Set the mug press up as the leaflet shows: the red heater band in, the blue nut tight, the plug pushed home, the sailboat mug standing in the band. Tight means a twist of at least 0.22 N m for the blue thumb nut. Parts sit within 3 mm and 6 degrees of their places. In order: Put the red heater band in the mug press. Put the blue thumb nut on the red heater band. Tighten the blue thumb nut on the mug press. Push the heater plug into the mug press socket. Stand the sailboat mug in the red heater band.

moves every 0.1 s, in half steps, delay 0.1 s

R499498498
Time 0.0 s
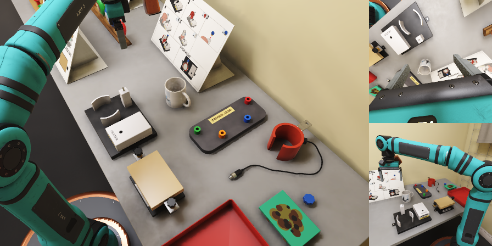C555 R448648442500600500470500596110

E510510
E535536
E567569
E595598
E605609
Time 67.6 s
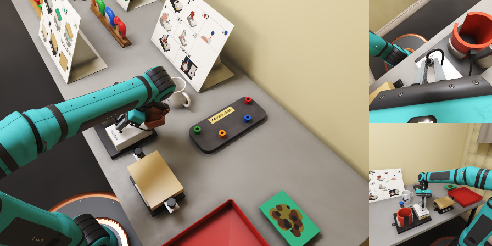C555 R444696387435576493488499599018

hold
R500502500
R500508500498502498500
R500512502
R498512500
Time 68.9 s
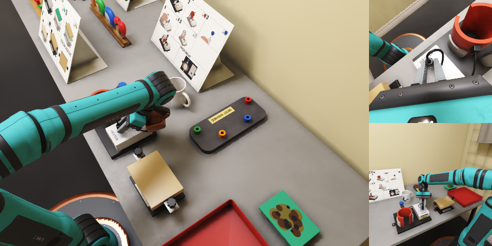C555 R444701387435576493489500599018

R498518500
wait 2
R498504500
R498498498
R498496498
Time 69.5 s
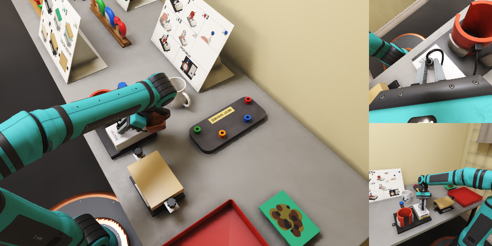C555 R444702387435576493489500599018

hold
hold
R500496498500500500522
hold
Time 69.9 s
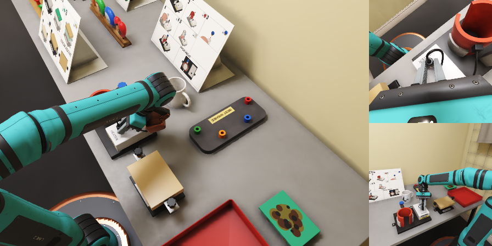C555 R444702387436576493489500599018

hold
R498498500
hold
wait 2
R512484499
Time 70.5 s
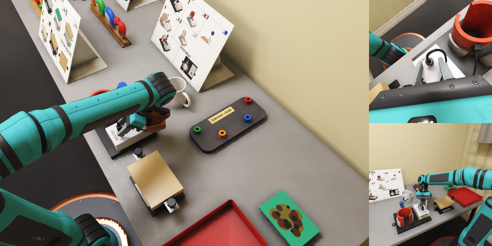C555 R444702387436576493489500599040

R526466503
R544444505
R553434512502498496503
R558438526514492485500
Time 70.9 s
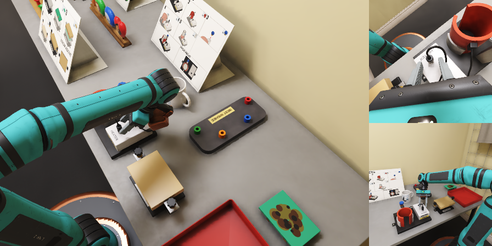C555 R449696388436576493489500599040

R560452543525484471514
R556470551537474458500
R553484554542468450517
R549490554543464445500
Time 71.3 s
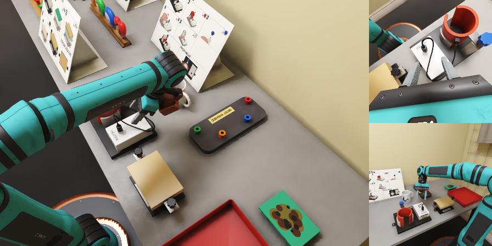C555 R459688395450587499478488597064

R548494554542462443519
R549494556539458441500
R550494558535454443517
R551494563529448450500
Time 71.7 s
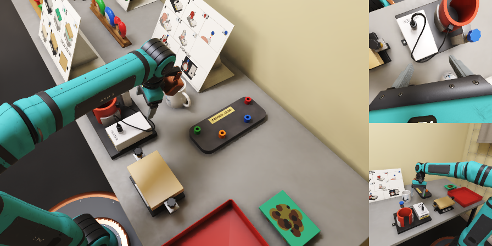C555 R468688404479597513451478584100

R554494568523442458500
R556496575519434469500
R555498578517428480500
R555502579516426482500
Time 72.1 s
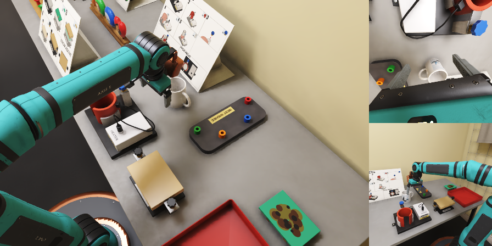C555 R477687416495597522421483558107

R554506579518430476500
R549508572519438471500
R544512563516450469500
R532518545513466476500
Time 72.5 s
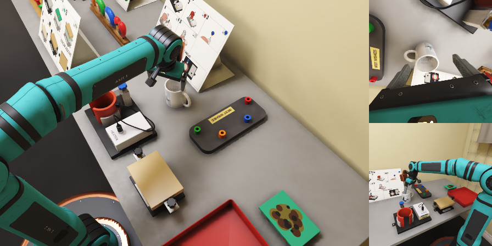C555 R487688430498596530402492520107

R524524530507482485500
R512520515
hold
R500500500502500500500
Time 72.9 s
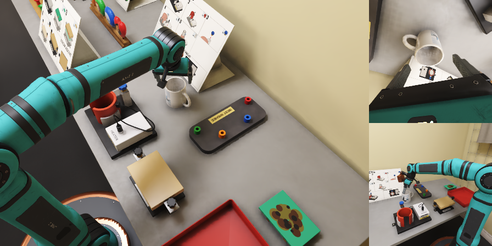C555 R491692435503594533400500509107

hold
hold
R500514500
R500528502
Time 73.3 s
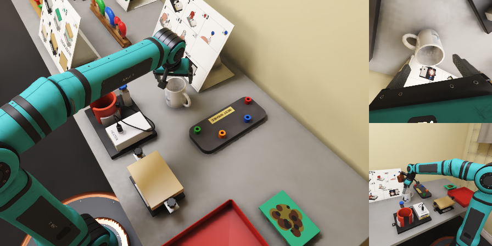C555 R491692435503594534400500509107

R500538504
R498534502
R498522500
hold
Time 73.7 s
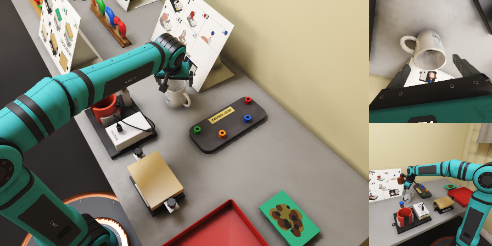C555 R491698436503594534400500509107

hold
R498498498500500500460
R498496498500500500460
R500496498500500500460
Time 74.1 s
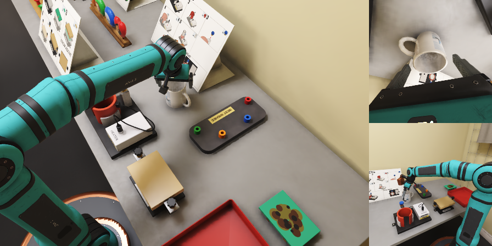C555 R491699436503594534400500509094

R500496498500500500460
R500498498500500500490
R498496498500500500490
R498496498500500498490
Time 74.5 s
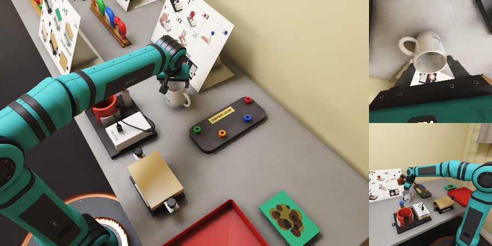C555 R491699436503594534400500509080

hold
hold
R500498498502500500500
hold
